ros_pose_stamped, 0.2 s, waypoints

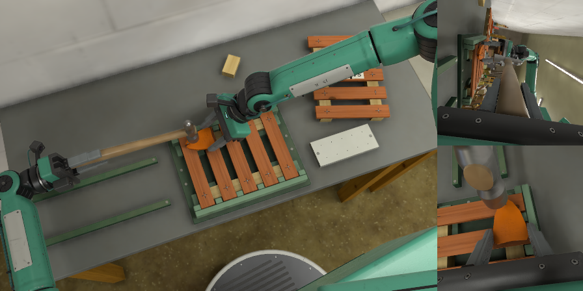R 554 -24 61, 8 59 -80, 99 -14 -1, 55. L 597 241 136, -12 -99 9, 3 9 100, 32. Base. Camera 198 131 1060, 30 -16 -94, -45 -89 0
right_pose: {position: {x: 0.5539, y: -0.0243, z: 0.0611}, orientation: {x: -0.717, y: -0.621, z: -0.237, w: 0.209}}
right_gripper: {position: 0.0546}
left_pose: {position: {x: 0.5965, y: 0.2407, z: 0.1358}, orientation: {x: 0.673, y: -0.037, z: -0.051, w: 0.737}}
left_gripper: {position: 0.0321}
base: {forward: 0.0000, left: 0.0000, turn_left: 0.000}

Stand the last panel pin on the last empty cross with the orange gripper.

right_pose: {position: {x: 0.5557, y: -0.0213, z: 0.0594}, orientation: {x: -0.717, y: -0.621, z: -0.237, w: 0.211}}
right_gripper: {position: 0.0446}
left_pose: {position: {x: 0.5967, y: 0.2378, z: 0.1654}, orientation: {x: 0.638, y: -0.033, z: -0.055, w: 0.767}}
left_gripper: {position: 0.0001}
base: {forward: -0.0001, left: -0.0001, turn_left: 0.000}
